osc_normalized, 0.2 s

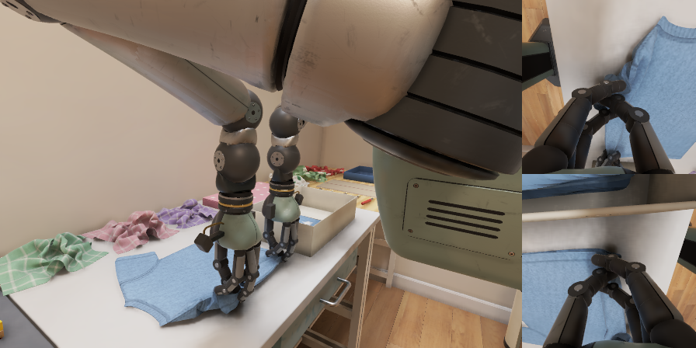R 385 -129 29, -1 -1 -100, -100 -1 1, 0, tips 0 6 141, 23 -14 139, 0 17 152, -23 -15 139. L 361 78 46, 0 0 -100, 100 1 0, 0, tips 0 -7 140, 23 14 139, 0 -20 151, -23 14 139. Base. Camera 66 456 352, 54 -82 -19, -83 -55 5

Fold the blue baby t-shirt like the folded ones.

[-0.020, 0.002, -0.008, 0.000, 0.000, 0.000, 1.00, 0.000, 0.000, 0.000, 0.000, 0.000, 0.000, 0.000, 0.000, 0.000, 0.000, 0.000, 0.000, -0.058, -0.001, -0.029, 0.000, 0.000, 0.000, 1.00, 0.000, 0.000, 0.000, 0.000, 0.000, 0.000, 0.000, 0.000, 0.000, 0.000, 0.000, 0.000, 0.000, 0.000, 0.000]
